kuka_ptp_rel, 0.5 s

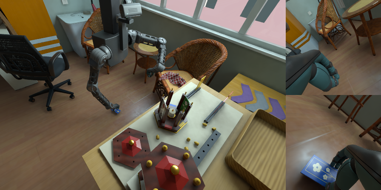R joints -20 15 -35 50 96 -27 -138, 45 -137 52, 1 1 -100, 9 100 1, 44, tips 14 19 124, 23 77 125, 7 79 125, -10 39 61. L joints 79 35 -99 105 110 -104 -128, 344 150 557, -8 2 -100, 94 -34 -8, 0, tips 16 -41 123, 24 -51 125, 6 -49 125, -10 -42 60. Torso joints 11. Base. Camera 754 -913 1438, -28 63 -73, 88 47 7

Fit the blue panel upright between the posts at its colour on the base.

R: PTP_REL {A1 -1.82, A2 4.98, A3 -4.77, A4 8.53, A5 -2.84, A6 3.06, A7 9.14}
R: GRIP(29.5)
L: PTP_REL {A1 -0.03, A2 0.17, A3 -0.04, A4 0.18, A5 -0.05, A6 0.03, A7 0.01}
